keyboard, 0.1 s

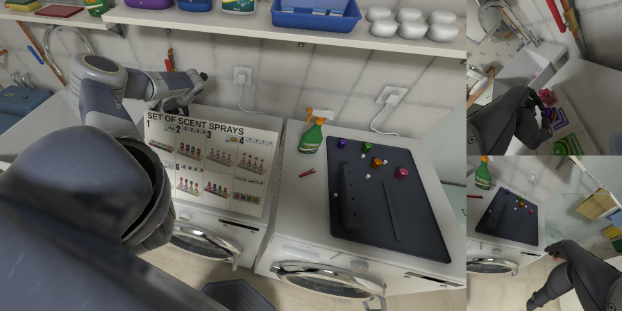R 462 421 -49, 0 100 0, 63 0 78, 96, tips 15 -12 123, 21 106 124, 4 106 125, -13 107 122, -28 104 102. L -225 581 655, 0 100 0, 89 0 -46, 7, tips 17 -32 107, 18 -61 108, 7 -45 63, -10 -42 56, -22 -42 51. Base. Head 39 52. Camera 676, 0 79 62, 100 0 0

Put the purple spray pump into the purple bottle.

L> a1 f3 x7
